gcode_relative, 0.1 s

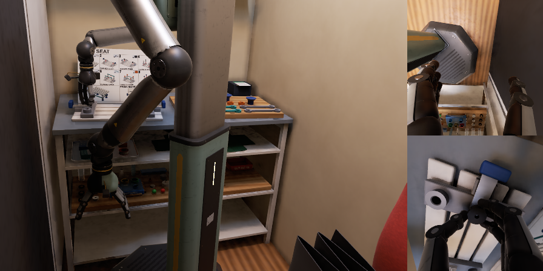R 587 -144 863, 0 -1 -100, 93 -38 0, 28, tips 0 -21 144, 23 14 145, 0 25 147, -23 15 145. L 75 251 671, 0 2 -100, 66 75 1, 126, tips 0 76 145, 23 -74 147, 0 -74 147, -23 -74 147. Base. Camera -645 889 1301, 47 -81 -35, -85 -52 6

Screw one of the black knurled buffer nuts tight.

T1 G91 G1 X0.0 Y0.0 Z0.0 A0.0 B0.0 C0.0 S30.4
